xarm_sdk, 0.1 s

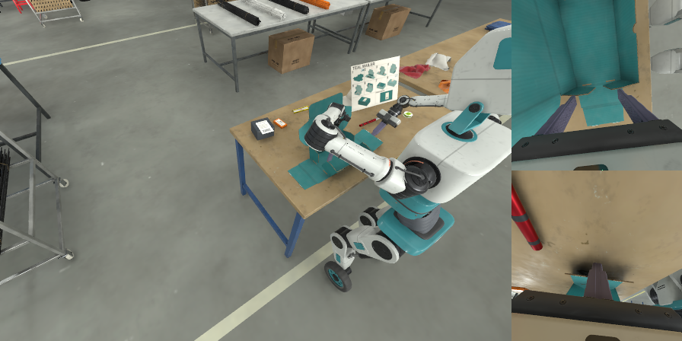R 438 -297 798, 1 64 -77, -100 2 0, 0. L 446 147 903, 0 0 -100, -100 3 0, 100. Base. Camera -32 857 1721, 53 -33 -78, -53 -85 -1
right.set_servo_cartesian([438.0, -296.5, 797.5, 179.8, 39.9, -91.3])
right.set_gripper_position(0)
left.set_servo_cartesian([445.8, 146.9, 903.3, 179.8, -0.2, -91.9])
left.set_gripper_position(665)
base.move(0.0, 0.0, 0.0)

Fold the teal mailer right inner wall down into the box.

right.set_servo_cartesian([438.0, -296.5, 797.4, 179.8, 39.9, -91.3])
left.set_servo_cartesian([443.4, 145.1, 901.3, 179.8, -0.2, -91.9])
left.set_gripper_position(837)
base.move(0.0, 0.1, 0.0)
